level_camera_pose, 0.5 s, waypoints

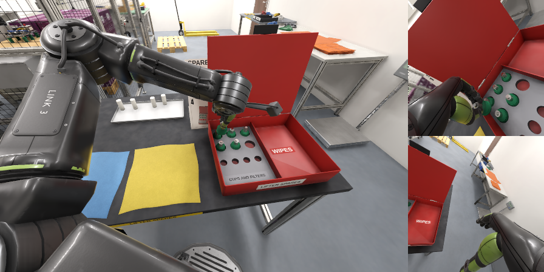R 490 51 201, 0 100 0, 34 0 94, 96, tips 15 -12 123, 21 106 124, 4 106 125, -13 107 122, -28 104 102. L 70 338 389, -11 99 13, -20 11 -97, 7, tips 15 -33 124, 23 -53 125, 6 -58 124, -10 -43 56, -22 -42 51. Base. Head 20 46. Camera 485, 0 72 70, 100 0 0
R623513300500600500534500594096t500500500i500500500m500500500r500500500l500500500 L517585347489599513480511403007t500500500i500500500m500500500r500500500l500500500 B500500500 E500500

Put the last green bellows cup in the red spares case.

L543588348490599514476511404000t501487496i499505498m499506497 E499500
